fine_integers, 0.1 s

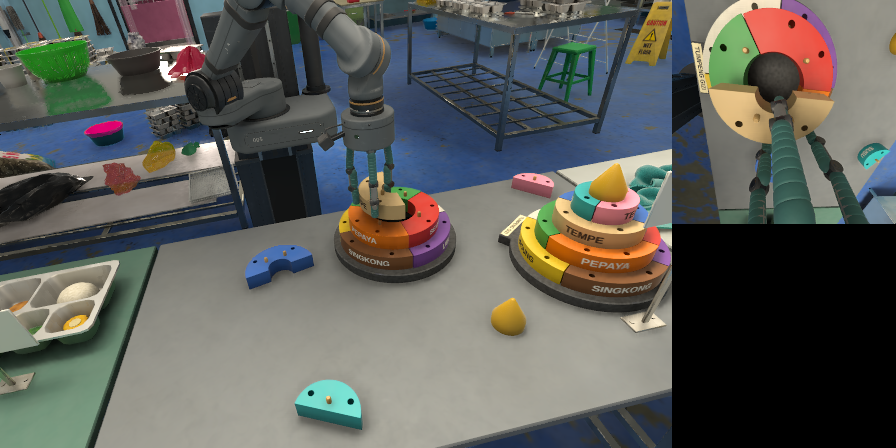R 452 207 142, 1 1 -100, 63 78 1, 64. Base. Camera 1134 49 582, -81 9 -57, 18 98 -10
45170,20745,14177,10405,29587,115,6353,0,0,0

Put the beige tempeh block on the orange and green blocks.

45145,20691,14007,10401,29551,99,5447,3,-10,0
